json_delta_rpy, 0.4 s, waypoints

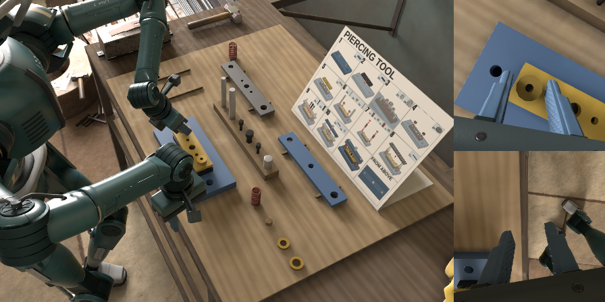R 466 -198 144, 1 0 -100, -72 -69 0, 35. L 419 140 92, 33 34 -88, 72 -70 0, 37. Base. Camera 605 -768 1065, -4 65 -76, 100 6 -1

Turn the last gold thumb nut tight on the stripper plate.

{"right": {"position": {"x": 0.1, "y": 0.4, "z": 0.2}}, "left": {"position": {"x": 0.6, "y": 1.1, "z": -2.7}, "rotation": {"roll": -20.5, "pitch": 19.1, "yaw": -0.2}}}
